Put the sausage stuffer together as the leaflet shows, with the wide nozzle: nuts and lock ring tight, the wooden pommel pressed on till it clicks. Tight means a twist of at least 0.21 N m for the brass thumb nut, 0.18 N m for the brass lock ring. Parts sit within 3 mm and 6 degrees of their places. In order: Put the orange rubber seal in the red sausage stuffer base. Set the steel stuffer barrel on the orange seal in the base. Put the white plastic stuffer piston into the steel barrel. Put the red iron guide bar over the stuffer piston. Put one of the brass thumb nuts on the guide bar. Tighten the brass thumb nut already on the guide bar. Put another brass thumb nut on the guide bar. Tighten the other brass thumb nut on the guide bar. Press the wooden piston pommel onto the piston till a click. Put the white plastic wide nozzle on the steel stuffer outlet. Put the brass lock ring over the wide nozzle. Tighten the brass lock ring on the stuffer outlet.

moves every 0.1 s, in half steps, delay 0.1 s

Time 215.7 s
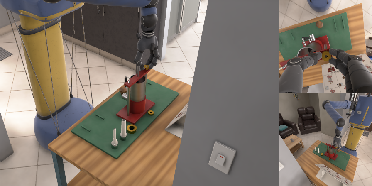C539 R524723580501600503591498542020t500478676i515520678m485521677e421614553

R499496506500600500500
R501496506500598500500
R501496506500598500500e502526498
R501496506500600500500
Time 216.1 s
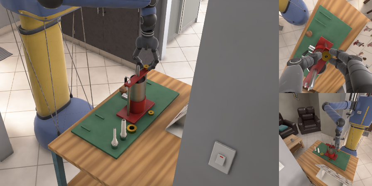C539 R524723581502600502595499470020t500478676i515520678m485521677e420620552

R501496506500592500500e504518501
R499496506500558500500
R499496504500522500500
R499496504
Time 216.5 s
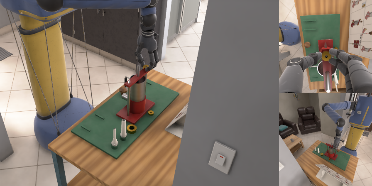C539 R525723581502600501574499432020t500478676i515520678m485521677e420622551

Rt500507498i500495499m500496499
Rt500505498i500496499m500497499
R499496504498498500500t500502500i500498500m500499500e504494503
R499494504498494500500t500499500i500500499m500501500e502486502
R499494504500482500500t500498500i500502500m500502500e503476505
